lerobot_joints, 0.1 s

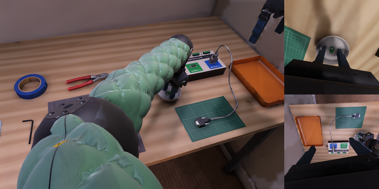R joints 15 38 -6 109 43 -116 19, 675 -453 287, 0 0 -100, 0 100 0, 110. L joints 54 -5 -86 48 57 -72 -30, 798 -225 16, 0 0 -100, 100 6 0, 36. Torso joints 945. Camera 399 159 622, 54 -35 -76, -49 -87 5
{"right_j1.pos": 15.5, "right_j2.pos": 37.8, "right_j3.pos": -6.5, "right_j4.pos": 109.4, "right_j5.pos": 43.1, "right_j6.pos": -115.8, "right_j7.pos": 18.6, "right_grip.pos": 100, "left_j1.pos": 54.3, "left_j2.pos": -5.3, "left_j3.pos": -85.6, "left_j4.pos": 47.9, "left_j5.pos": 57.2, "left_j6.pos": -71.9, "left_j7.pos": -29.6, "left_grip.pos": 33, "t1.pos": 944.8}

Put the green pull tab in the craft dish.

{"right_j1.pos": 15.5, "right_j2.pos": 37.8, "right_j3.pos": -6.5, "right_j4.pos": 109.5, "right_j5.pos": 43.1, "right_j6.pos": -115.8, "right_j7.pos": 18.6, "right_grip.pos": 100, "left_j1.pos": 54.9, "left_j2.pos": -4.5, "left_j3.pos": -85.3, "left_j4.pos": 50.1, "left_j5.pos": 57.2, "left_j6.pos": -73.2, "left_j7.pos": -28.7, "left_grip.pos": 33, "t1.pos": 944.8}
